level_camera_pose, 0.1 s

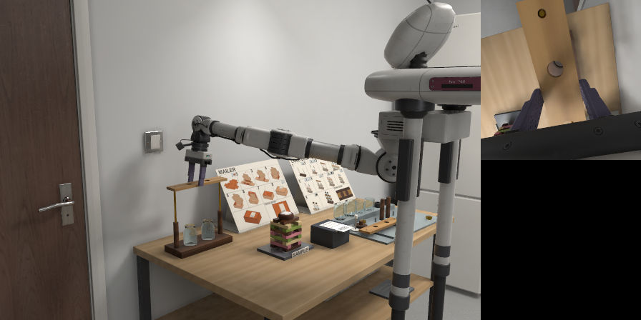R -176 371 1678, -12 99 -12, -70 0 72, 53. Base. Camera 1419, 0 17 99, 100 1 0
R456593669488599488430500572053 B500500500

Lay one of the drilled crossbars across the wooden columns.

R456595669488599488430500572043
